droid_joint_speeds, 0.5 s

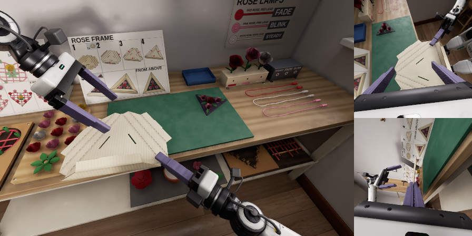R joints -6 36 -46 123 -61 -7 171, 393 16 855, 68 73 0, 0 1 -100, 2. L joints 102 50 -99 90 -56 71 -53, 507 158 956, 1 -53 -85, -100 -3 1, 128. Torso joints 302. Base. Head -6 46. Camera 150 -8 1272, 69 -7 -72, -10 -99 0

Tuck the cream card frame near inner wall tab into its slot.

[0.00, 0.00, -0.01, 0.00, 0.00, 0.00, 0.00, 1.00, 0.00, 0.01, 0.00, 0.01, 0.00, 0.00, 0.00, 0.00, 0.000, 0.041, -0.004, -0.432, 0.00, 0.00]
